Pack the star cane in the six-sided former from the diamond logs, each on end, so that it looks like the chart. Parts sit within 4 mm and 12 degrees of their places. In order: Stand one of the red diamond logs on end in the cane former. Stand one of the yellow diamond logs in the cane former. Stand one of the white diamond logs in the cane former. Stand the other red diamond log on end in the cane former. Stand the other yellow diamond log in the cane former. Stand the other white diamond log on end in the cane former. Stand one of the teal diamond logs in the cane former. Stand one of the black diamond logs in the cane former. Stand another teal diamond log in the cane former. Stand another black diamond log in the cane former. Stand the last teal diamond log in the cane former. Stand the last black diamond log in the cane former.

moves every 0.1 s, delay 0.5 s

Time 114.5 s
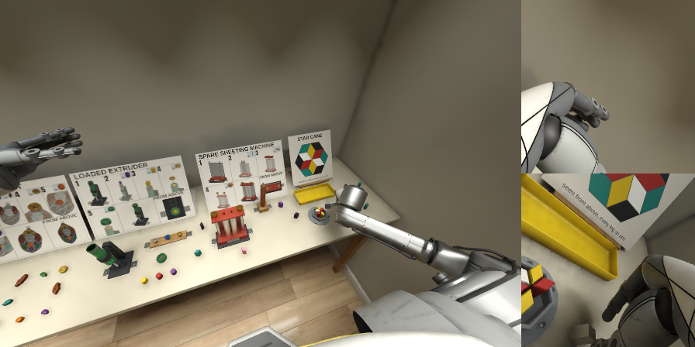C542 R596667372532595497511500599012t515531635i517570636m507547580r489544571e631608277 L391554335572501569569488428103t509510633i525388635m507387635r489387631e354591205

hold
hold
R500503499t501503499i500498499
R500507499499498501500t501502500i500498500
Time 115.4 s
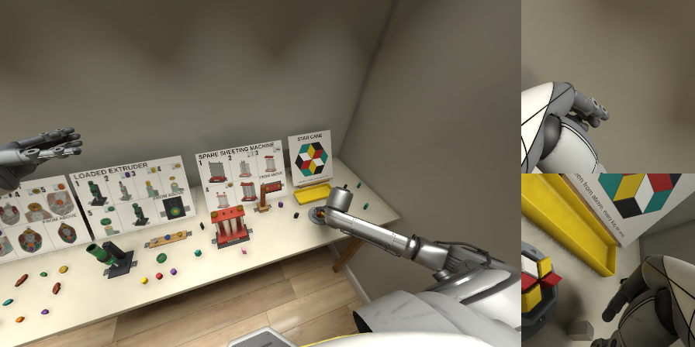C542 R596668372547588495512500599011t515531635i517570635m507547580r489544571e626612283 L391554335572501569569488428103t509510633i525388635m507387635r489387631e355591205

hold
hold
Rt501502500i500498500
Rt501506500i500495500
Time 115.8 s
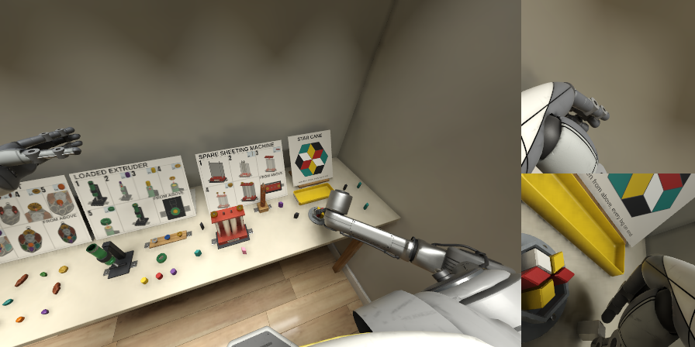C542 R595672372546588494510501599009t516532635i517569636m507547580r489544571e626613282 L391554335572501569569488428103t509510633i525388635m507387635r489387631e354591205

Ri500494500
Rt501505500i501494500
Rt500501499i500498499
Rt501506498i501495498r500500499
Rt501510497i501491497m500500497r500500497
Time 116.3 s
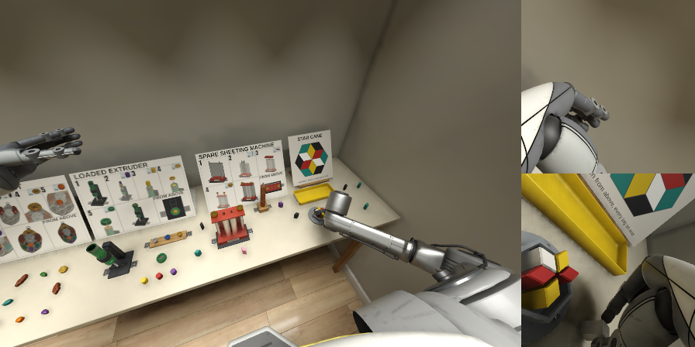C542 R595673372546588495510501599007t516534635i517568636m507547580r489544571e625613282 L391554335572501569569488428103t509510633i525388635m507387635r489387631e355591205

Rt501512496i502489496
R501498499t501511496m500500496r500500497
R501494499t501511496i502489496m500500497r500500497e502496503
R500488499t501511497m500500497r500500497e504493504
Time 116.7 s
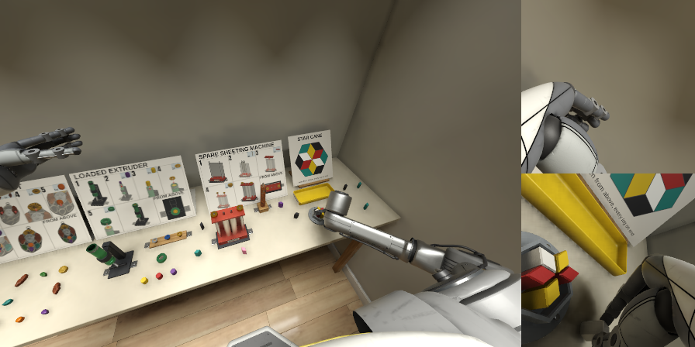C542 R595673372546588495510501599002t516537635i517564636m507547580r489544571e625613282 L391554335572501569569488428103t509510633i525388635m507387635r489387631e355591205

R499478499500499500500t501511497m500500497r500500497
R497470499500497500500
R489466498500493500500t501511497m500500497r500501497
R480466496500488500500
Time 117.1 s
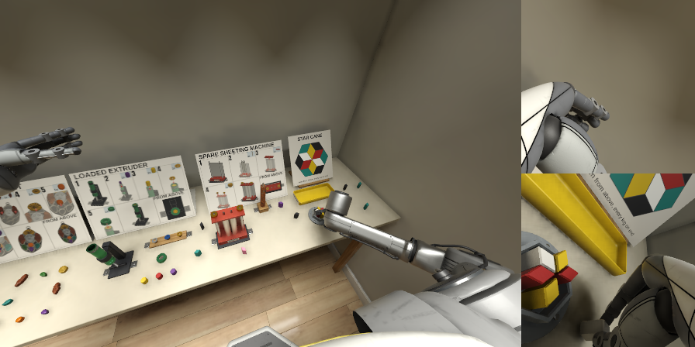C542 R596673372546588495510501599000t517538634i517563635m507547576r489544567e626613282 L391554335572501569569488428103t509510633i525388635m507387635r489387631e355591205

R474474496500485500500t501511497m500500497r500501498
R472485496500484500500e503491506
R473496496500484500500t501511497m500501497r500501499e501495505
R475503496500485500500e499499503
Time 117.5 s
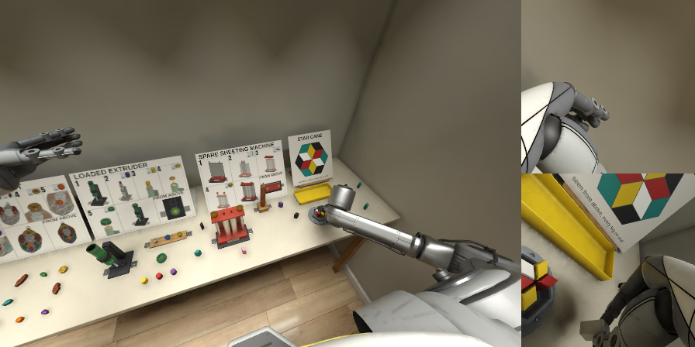C542 R594663372547588496507500600001t517538634i517563635m507547573r489544564e628609283 L391554335572501569569488428103t509510633i525388635m507387635r489387631e354591204

R482510497500489501500
R490513498500493501500
R496510498500496501500
hold
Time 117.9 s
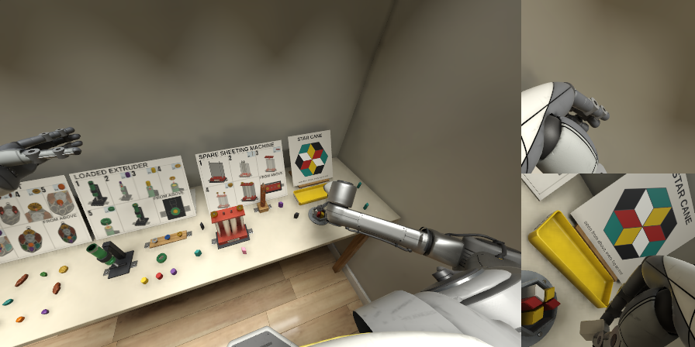C542 R583654371547588507485500599001t517538634i517563635m507547569r489545561e631604285 L391554335572501569569488428103t509510633i525388635m507387635r489387631e355591205

hold
hold
hold
hold
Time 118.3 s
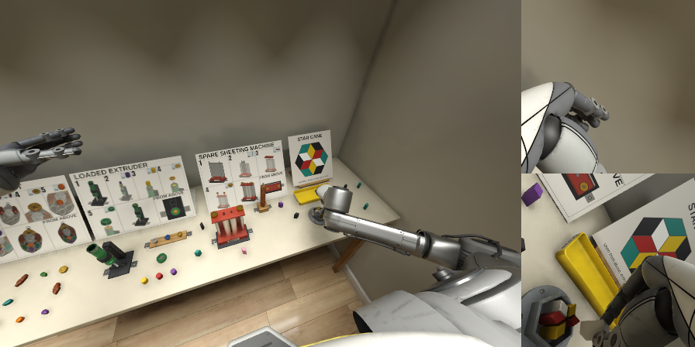C542 R576658370545588514471500596001t517538634i517563635m507548568r489546561e630605285 L391554335572501569569488428103t509510633i525388635m507387635r489387631e355591205

R501499499
hold
R501499499
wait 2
R501503499502501503500
R502506499503502506500
R502508498502502505500
R501508498501502503500
